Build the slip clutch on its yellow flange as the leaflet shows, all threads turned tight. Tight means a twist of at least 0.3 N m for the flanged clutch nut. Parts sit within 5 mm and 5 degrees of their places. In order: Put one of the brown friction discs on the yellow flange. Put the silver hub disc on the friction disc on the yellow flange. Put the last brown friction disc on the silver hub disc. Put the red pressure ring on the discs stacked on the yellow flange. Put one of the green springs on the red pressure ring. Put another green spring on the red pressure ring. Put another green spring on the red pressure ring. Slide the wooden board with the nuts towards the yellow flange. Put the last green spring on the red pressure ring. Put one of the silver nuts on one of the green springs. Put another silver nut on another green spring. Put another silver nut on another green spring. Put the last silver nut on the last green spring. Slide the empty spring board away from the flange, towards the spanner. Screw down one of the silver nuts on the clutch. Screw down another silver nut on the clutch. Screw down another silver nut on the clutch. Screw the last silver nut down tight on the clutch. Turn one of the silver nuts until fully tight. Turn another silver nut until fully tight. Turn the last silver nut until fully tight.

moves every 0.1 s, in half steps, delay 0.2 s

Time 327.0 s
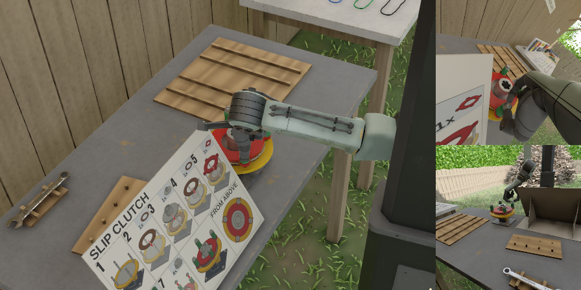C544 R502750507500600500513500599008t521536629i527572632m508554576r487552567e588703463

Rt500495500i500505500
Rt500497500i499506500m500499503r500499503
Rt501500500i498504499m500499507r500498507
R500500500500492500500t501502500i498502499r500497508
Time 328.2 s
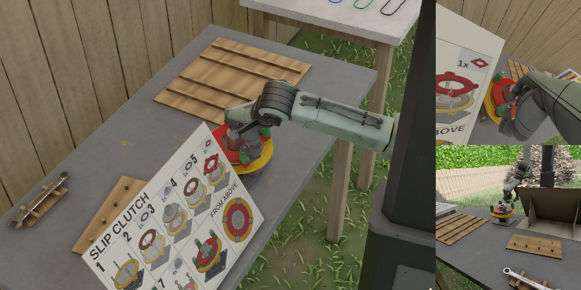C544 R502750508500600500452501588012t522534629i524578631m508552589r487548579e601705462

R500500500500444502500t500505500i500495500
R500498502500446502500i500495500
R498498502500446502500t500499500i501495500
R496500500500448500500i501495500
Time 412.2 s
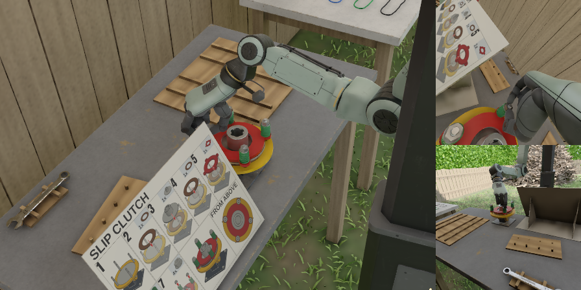C544 R478750521494600499401494488005t516538629i525570631m508554576r487551568e580699480

hold
R500502504500502500500
R500502504500504500500
R500502504500512500500
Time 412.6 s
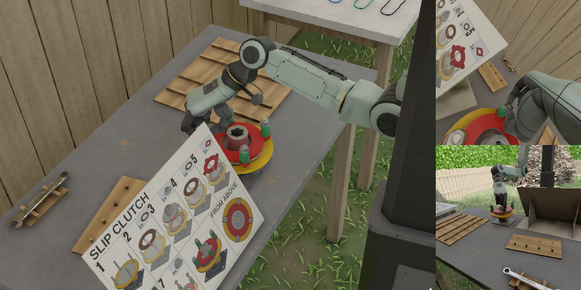C544 R478750521494600500400494493005t516538629i525570631m508554576r487551568e581700479

R500502504498518500500
R500502504498514500500t513527482i504477485
hold
hold
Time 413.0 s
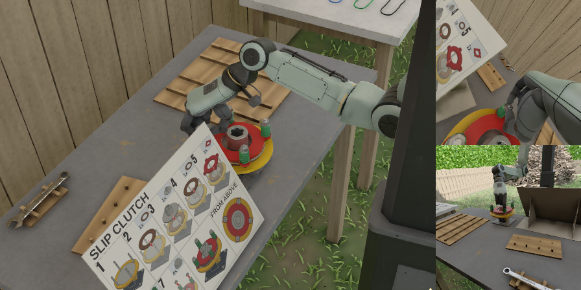C544 R478750521494600500400494500005t516538629i525571631m508554576r487551568e582700478

R500502502
R500502502500504500500
R500502502500512500500
R500502502500518500500t511527482
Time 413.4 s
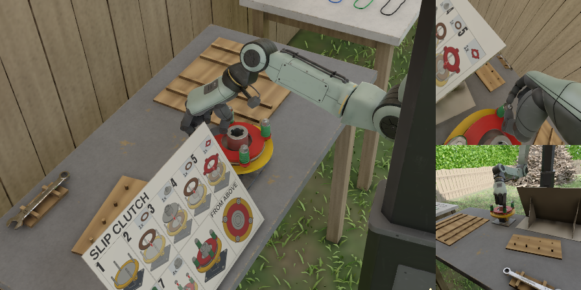C544 R478750521494600500400494502005t518538629i526571631m508554576r487551568e583701478

R500502502500514500500
hold
hold
R500502504500494500500t510522488i502482489
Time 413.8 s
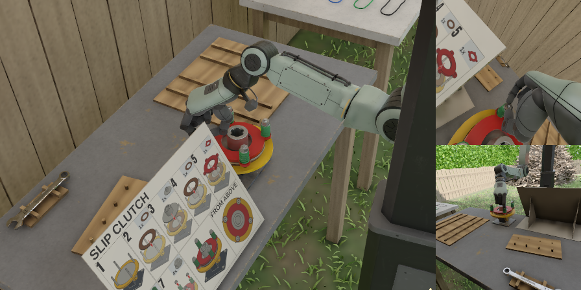C544 R478750521494600501401494511005t518538629i526571631m508554576r487551568e584701476

R498502504500486500500t503508497i500493497
R498502504500484500500t499500500i500501500
R498502504500484500500t499499500
R498502504500486500500t499499500
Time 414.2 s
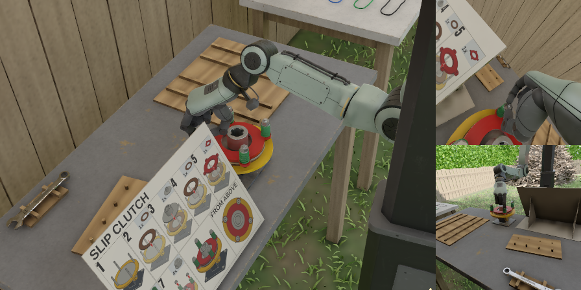C544 R478750521494600500400494505006t520538629i526571631m508554576r487551568e583701477

R500502502498490500500t500498500i500502500
Rt500496500i500503500
Rt501494500i499507500m500499504r500499503
Rt502497500i498507500m500500507r500498507
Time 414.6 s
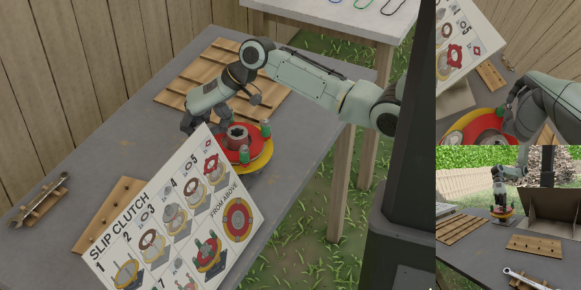C544 R478750522494600499400494495008t519536630i526572631m508554576r487551568e581700479

Rt503499499m500500507r500497508
R500496500t502501499m499500507r500498508
R500478500m499499506
R504458498502498500500t501499500i499502500m500499505r500500503
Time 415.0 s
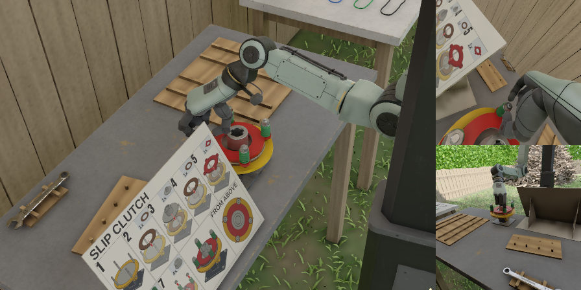C544 R478750522494600499400494494016t520532629i524579631m508554582r487549574e581700479

R514444495506490501500t501495500i499505499r500500502
R525438492510482505500t500491501i498508499m500500502
R539450491517474507500t499490503i498510503
R549464488523468508500t496489509i498510508
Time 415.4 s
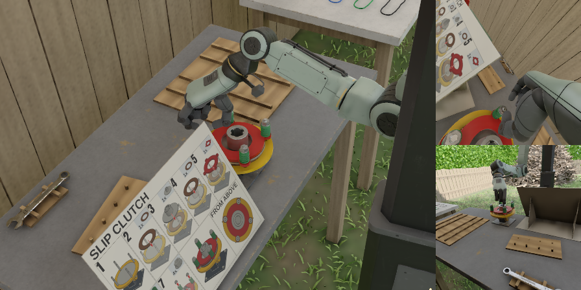C544 R479742521493600501401493491017t522531629i523582631m508553589r487548579e582700479

R555468485525462510500t497490514i498509513
R559470485527460510500t499490515i499509514
R559470485527460512500i499506510
R559470485525460512500
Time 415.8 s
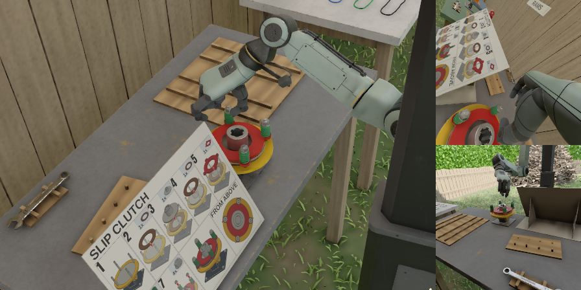C544 R489732519484598515406490467037t519518638i520595639m508553590r487548580e590703475

R559470485525460510500
R557472487525462508500
R549476490523466508500
R540480493519472506500
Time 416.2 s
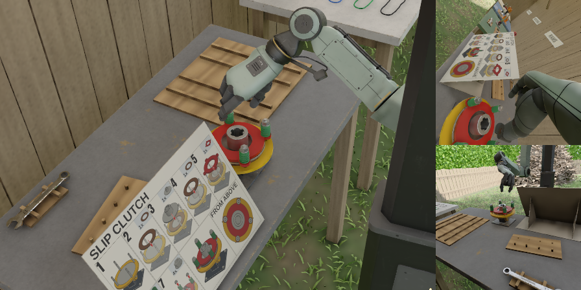C544 R501725516469591528421492439046t520511648i520601649m508553590r487548580e599704469

R530486493514480505500
R520492496508486503500
R510496497504492500500
hold
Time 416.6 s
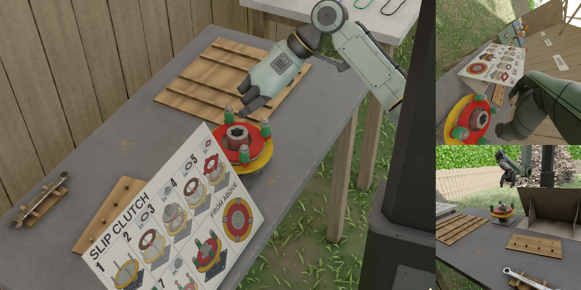C544 R510720515458584534436499423046t520511647i520601649m508553590r487548580e603705465

hold
hold
hold
hold
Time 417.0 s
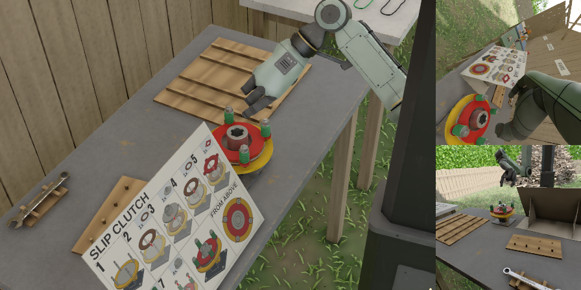C544 R511719514456583534439500421046t520511647i520601649m508553590r487548580e604705465

hold
hold
hold
hold
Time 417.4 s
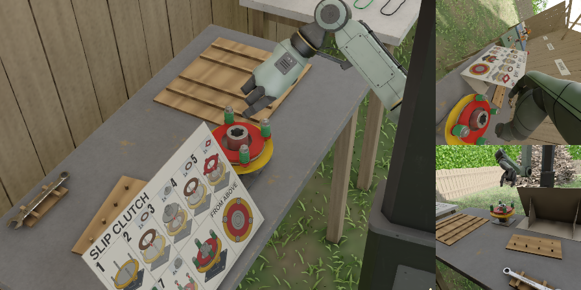C544 R511719514457584534439500421046t520511647i520601649m508553590r487548580e604705465

hold
hold
hold
hold
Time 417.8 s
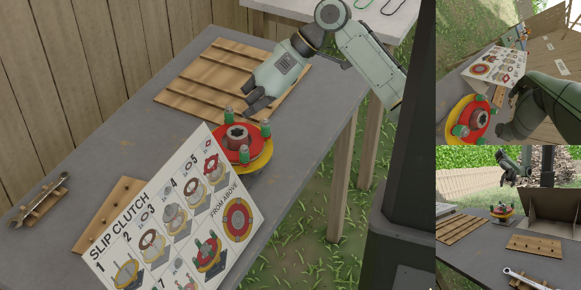C544 R511719514457584534439500421046t520511647i520601649m508553590r487548580e604705465

done
